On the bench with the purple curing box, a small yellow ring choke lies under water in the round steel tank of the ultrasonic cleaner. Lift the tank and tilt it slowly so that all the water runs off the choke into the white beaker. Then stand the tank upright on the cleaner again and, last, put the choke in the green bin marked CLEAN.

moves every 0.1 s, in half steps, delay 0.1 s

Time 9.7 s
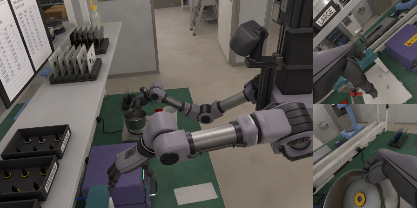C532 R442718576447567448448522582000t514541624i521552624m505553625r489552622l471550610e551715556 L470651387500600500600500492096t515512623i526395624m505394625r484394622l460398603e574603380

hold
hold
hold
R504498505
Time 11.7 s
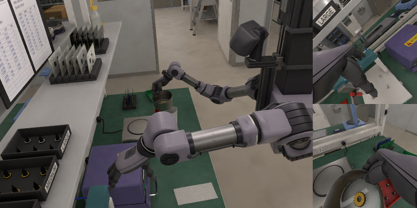C532 R480715618475581447426520564000t515541624i521552624m505553625r489551622l471550610e577711598 L470651388500600500600500492096t515512623i526395624m505394625r484394622l460398603e574603380

R530494530513492489500
R523492523514492491500
R522492520516494490500
R519492517517494489500
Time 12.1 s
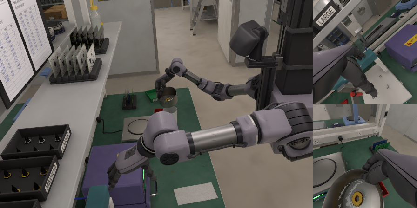C532 R486714624484587454423518562000t515541624i521552624m505553625r489551622l471550610e580708602 L470651387500600500600500492096t515512623i526395624m505394625r484394622l460398603e574603380

R518494515517492489500
R518494515517492489500
R518494515517494489500
R518494515517494489500
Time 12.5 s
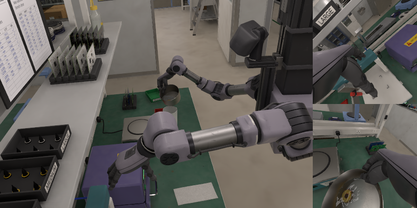C532 R491713628492594466421515560000t515541624i521552624m505553625r489550621l471550610e579707602 L470651387500600500600500492096t515512623i526395624m505394625r484394622l460398603e574603380

R519494512516494490500
R517494513516494490500
R516494514514494491500
R512494510512494491500
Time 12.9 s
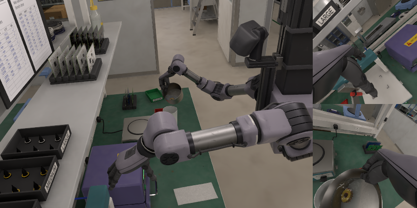C532 R495713631499597477420513558000t515541624i521553624m505553625r489549621l471550610e579707602 L470651387500600500600500492096t515512623i526395624m505394625r484394622l460398603e574603380

R512496509508496493500
R506498506505498496500
R503498503503498497500
hold
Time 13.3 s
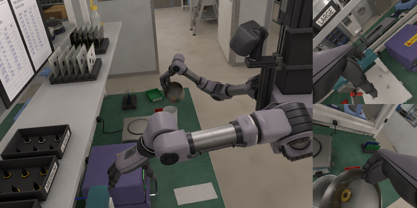C532 R497712633503599483419512557000t516541624i521553625m505553625r489549621l471550610e579707602 L470651387500600500600500492096t515512623i526395624m505394625r484394622l460398603e574603380

hold
R501496502
hold
Ri499484492r500496498
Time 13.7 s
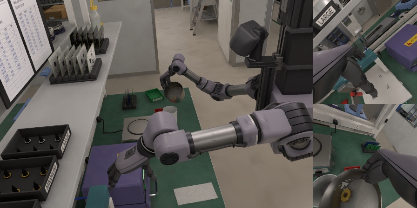C532 R497712633504599484419512557000t516541624i521553625m505553625r489549621l471550610e578707602 L470651387500600500600500492096t515512623i526395624m505394625r484394622l460398603e574603380

R500498500
hold
hold
R500498500502500499500
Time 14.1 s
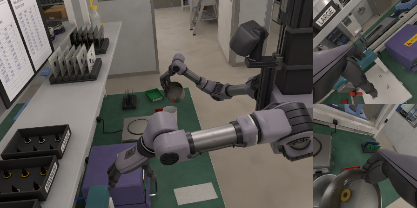C532 R497712633504599484419512557000t516541624i521553624m505553625r489549621l471550610e578707602 L470651387500600500600500492096t515512623i526395624m505394625r484394622l460398603e574603380

R499500498505500496500
R499502496509500495500
R498502494511498494500
R497504492512498493500
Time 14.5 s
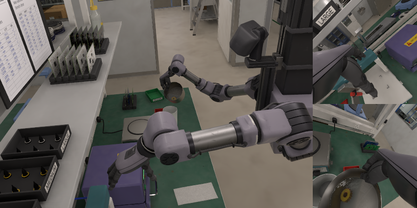C532 R497713632505599489419511557000t516541624i521553624m505553625r489549621l471550610e577708600 L470651387500600500600500492096t515512623i526395624m505394625r484394622l460398603e574603380

R495504493514498493500
R495502493514498493500
R497500492514498493500
R497500492516498492500t504531483i499483492r500497499
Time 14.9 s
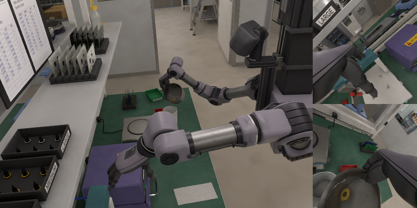C532 R497714631510599500418508557000t516541623i521553625m505553625r489548620l471550610e574711595 L470651387500600500600500492096t515512623i526395624m505394625r484394622l460398603e574603380

R495500493516498492500
R495498493516498490500
R495496493516498490500
R495496491514498491500
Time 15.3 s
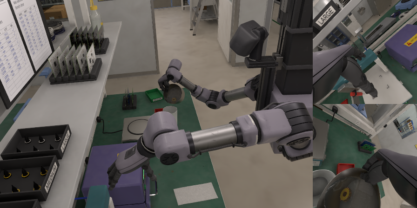C532 R496714630516598512418506557000t516541623i521553625m505553625r489548621l471550610e569714590 L470651388500600500600500492096t515512623i526395624m505394625r484394622l460398603e574603380

R495496491514498493500
R495496491516498492500
R497496491514498491500
R497496491512498491500
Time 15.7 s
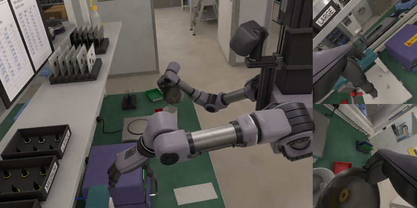C532 R495713629520595523417504556000t516541623i521553625m505553625r489548621l471550610e565715583 L470651387500600500600500492096t515512623i526395624m505394625r484394622l460398603e574603380

R495496493512498491500
R495498493512498493500
R496498495511498494500
R498498494509500495500
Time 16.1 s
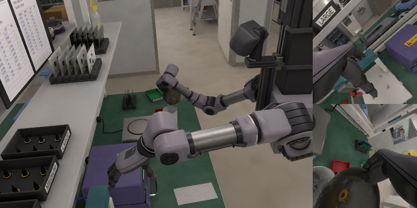C532 R495713627524592532417503555000t516541623i521554625m505552625r489547620l471550610e563717578 L470651387500600500600500492096t515512623i526395624m505394625r484394622l460398603e574603380

R496498495507500495500
R495498493506498494500
R498498494508498493500
R498498494509500495500t504530484i498481491
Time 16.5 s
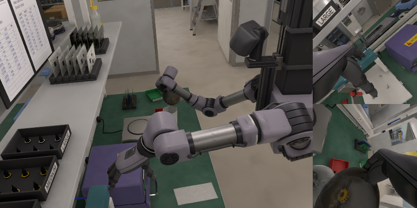C532 R494713626527589538416503555000t516541623i521554625m505552625r489547620l471550610e561717575 L470651387500600500600500492096t515512623i526395624m505394625r484394622l460398603e574603380

R496498495509500495500
R496498495509498495500
R496498495509498495500
R497500492507500495500
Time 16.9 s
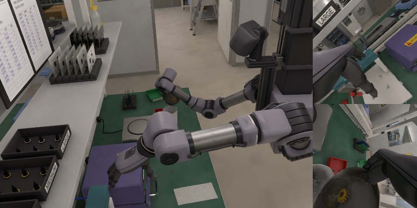C532 R494712625529585544416501554000t516541623i521554625m505552625r489547620l471550610e560718572 L470651388500600500600500492096t515512623i526395624m505394625r484394622l460398603e574603380

R495498493507500495500
R496498495509498495500r500500501
R496498495508498493500
R497500492508500493500
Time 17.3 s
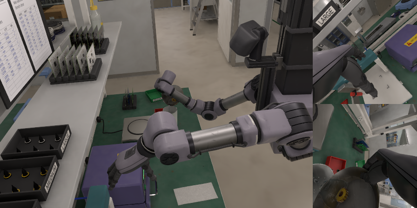C532 R493712624532581549415501553000t516541623i521554625m505552625r489547621l471550610e559719569 L470651388500600500600500492096t515512623i526395624m505394625r484394622l460398603e574603380

R495500493509500495500
R496500495507498495500
R496500495507498495500
R498498494509498495500
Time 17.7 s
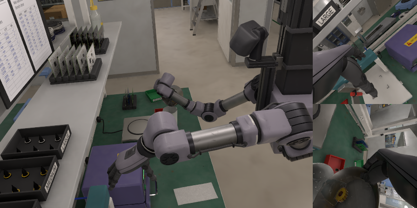C532 R493712623534577554415501553000t516541623i521554625m505552625r489547621l471550610e558720566 L470651387500600500600500492096t515512623i526395624m505394625r484394622l460398603e574603380

R497498492509500495500
R496498495507500495500
R496498495505498496500
R496498495507498495500
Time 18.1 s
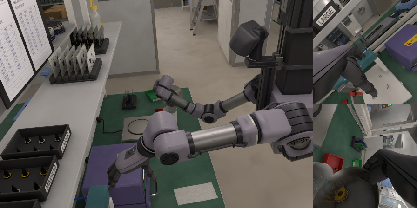C532 R492712622536573558415500552000t516541623i521554625m505552625r489547621l471550610e558720563 L470651387500600500600500492096t515512623i526395624m505394625r484394622l460398603e574603380

R498498494507500495500t502530484m500492496
R498498494504500494500
R497498497505500496500
hold
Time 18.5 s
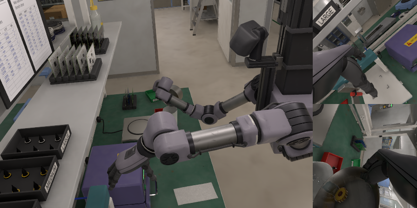C532 R492712621538569561415500552000t516541623i521554625m505552625r489547621l471550610e557721561 L470651387500600500600500492096t515512623i526395624m505394625r484394622l460398603e574603380

R499500498503500497500
hold
hold
hold
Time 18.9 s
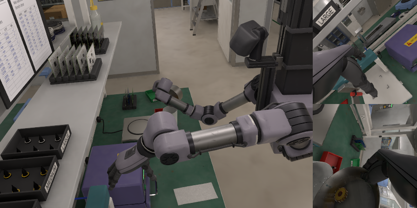C532 R491712621538568563415500552000t516541623i521554625m505552625r489547621l471550610e557721560 L470651387500600500600500492096t515512623i526395624m505394625r484394622l460398603e574603380

hold
hold
hold
R501498504496500501500
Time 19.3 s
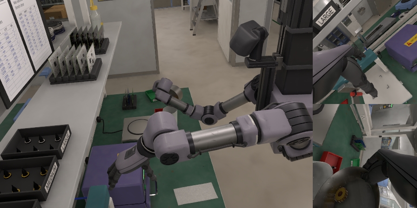C532 R491712621538568563415500552000t516541623i521554625m505552625r489547621l471550610e557721560 L470651387500600500600500492096t515512623i526395624m505394625r484394622l460398603e574603380

R502496506492500503500
R503496509486502507500
R505496513480502509500
R509496518474504511500
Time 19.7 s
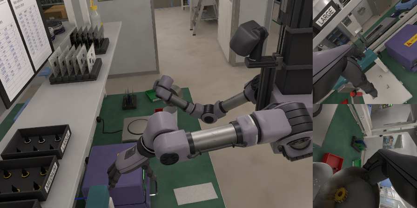C532 R492712622536574557415501553000t516541623i521554625m505552625r489547621l471550610e557720563 L470651387500600500600500492096t515512623i526395624m505394625r484394622l460398603e574603380

R509494520469504515500
R509494520468504516500
R512496521468504516500
R513496523468504516500
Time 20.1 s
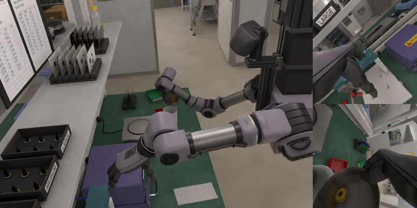C532 R494712626528588538416503555000t516541623i521554625m505552625r489547621l471550610e559717572 L470651387500600500600500492096t515512623i526395624m505394625r484394622l460398603e574603380

R513498523468504516500
R508496521468506516500
R504498516468506516500
R496496508468508518500t502529485i498480490
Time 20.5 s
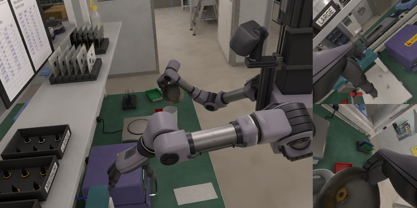C532 R495712629517597515418506557000t515541623i521554625m505552625r489547621l471550610e565714585 L470651387500600500600500492096t515512623i526395624m505394625r484394622l460398603e574603380

R489498498471510519500
R477500489473512518500
R469502484472514517500
R466502483473516518500i498482491r500497498
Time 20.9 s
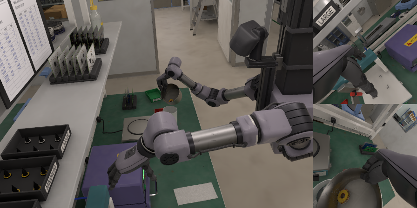C532 R491712627504600493421507561000t515541623i521553625m505552625r489548622l471550610e569711592 L470651387500600500600500492096t515512623i526395624m505394625r484394622l460398603e574603380

R465500481473518518500
R467502478475518518500
R464502477473516518500m500492496r500495497
R463504475473516518500
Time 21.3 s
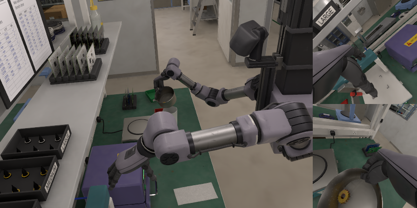C532 R483713622488596474429510569000t515541624i521553625m505552625r489548621l471550610e569711592 L470651388500600500600500492096t515512623i526395624m505394625r484394622l460398603e574603380

R463504473476518517500
R455508463479520518500
R446512451480522520500
R441516443483524519500
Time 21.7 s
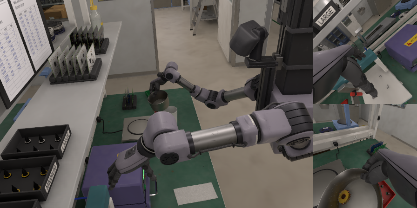C532 R473714615471587461437513577000t515541624i521553624m505552625r489548621l471550610e568713589 L470651388500600500600500492096t515512623i526395624m505394625r484394622l460398603e574603380

R436520436487526517500
R432520431489526517500
R431522427489528517500
R441526436490524514500
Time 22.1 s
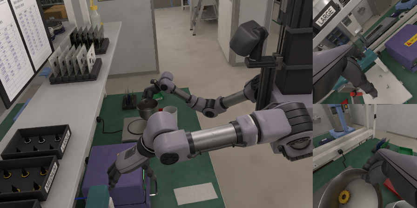C532 R459718601452578460451514586000t514541624i521552624m505552625r489548621l471550610e562718574 L470651387500600500600500492096t515512623i526395624m505394625r484394622l460398603e574603380

R451532448491520512500
R468536465495514508500
R479540478496510506500
R490540491
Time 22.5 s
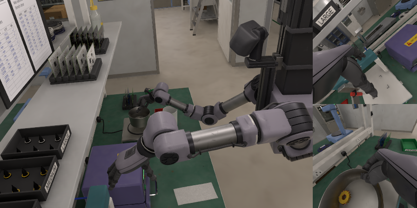C532 R449725591441572464462515591000t514540624i521552624m505552625r489548621l471550610e557721560 L470651387500600500600500492096t515512623i526395624m505394625r484394622l460398603e574603380

R497534499
R501524502
R500518500
R500512500
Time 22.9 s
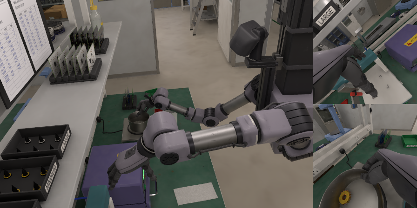C532 R448732590440572464463515592000t514541624i521552624m505552625r489548621l471550610e559723558 L470651388500600500600500492096t515512623i526395624m505394625r484394622l460398603e574603380

hold
R501502502
hold
Rt504530485
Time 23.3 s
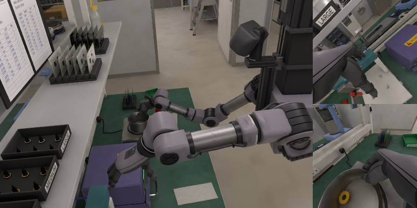C532 R448733590440572464463515592000t514540624i521552624m505552625r489548621l471550610e559724558 L470651388500600500600500492096t515512623i526395624m505394625r484394622l460398603e574603380

hold
hold
R500502500t503522490i499488494m500495497r500497498
Rt501507498i500496499m500498499r500499500
